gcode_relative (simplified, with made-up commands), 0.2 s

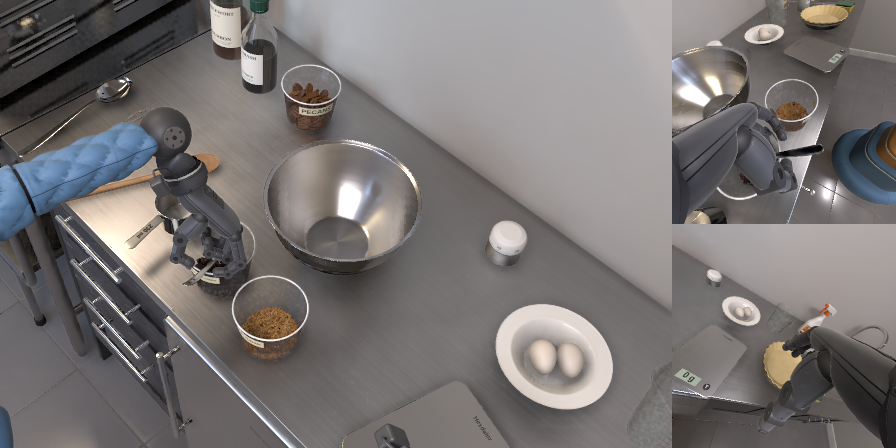R 519 6 1207, 0 0 -100, 100 0 0, 96, tips 17 -13 122, 29 106 124, 6 107 125, -18 107 121. L 408 534 1015, -44 -26 -86, -85 43 30, 15, tips 17 -24 108, 26 -68 109, 6 -44 73, -13 -40 65. Camera 219 -103 1967, 34 52 -78, 88 -46 8

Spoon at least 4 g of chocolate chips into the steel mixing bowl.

G4 P0
